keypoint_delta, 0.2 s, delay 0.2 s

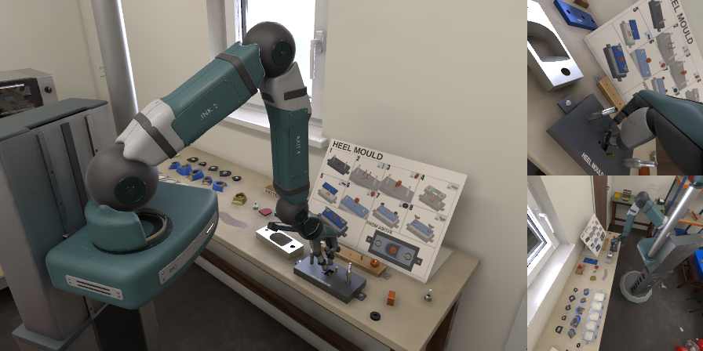R 160 641 801, 18 97 -16, 67 0 74, 3, tips 15 34 125, 15 60 126, 6 44 74. Base. Camera 682, -1 43 90, 100 2 0

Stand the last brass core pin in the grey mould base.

R538480523497500496504500503t501496500i500503500m500500500 B500500500
